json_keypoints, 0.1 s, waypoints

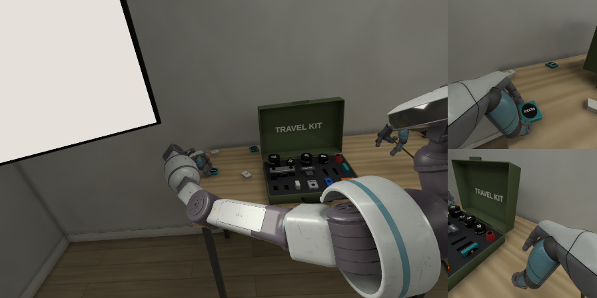R 655 -330 926, -4 44 -90, 99 13 1, 40, tips 22 16 153, 21 99 155, 9 54 93. L 913 499 820, -15 -48 -87, -96 29 0, 29, tips 22 -22 153, 22 -88 154, 8 -55 80. Base. Camera -223 477 1601, 86 -6 -51, -15 -98 -14
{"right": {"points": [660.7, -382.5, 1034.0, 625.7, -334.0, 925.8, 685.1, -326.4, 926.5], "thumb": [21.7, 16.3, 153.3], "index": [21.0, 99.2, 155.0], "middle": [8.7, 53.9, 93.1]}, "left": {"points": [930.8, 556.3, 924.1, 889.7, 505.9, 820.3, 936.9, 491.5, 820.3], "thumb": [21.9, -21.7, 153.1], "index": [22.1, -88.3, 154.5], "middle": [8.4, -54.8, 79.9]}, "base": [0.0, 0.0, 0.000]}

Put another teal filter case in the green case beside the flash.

{"right": {"points": [661.3, -382.9, 1033.4, 626.3, -334.0, 925.3, 685.6, -326.5, 926.0], "thumb": [21.7, 16.1, 153.3], "index": [21.5, 99.8, 155.0], "middle": [8.7, 54.0, 92.4]}, "left": {"points": [931.3, 556.4, 923.1, 897.7, 503.7, 819.3, 930.7, 493.6, 819.4], "thumb": [22.8, -41.5, 149.9], "index": [24.4, -69.7, 150.5], "middle": [8.4, -55.3, 79.1]}, "base": [-0.1, 0.1, 0.000]}
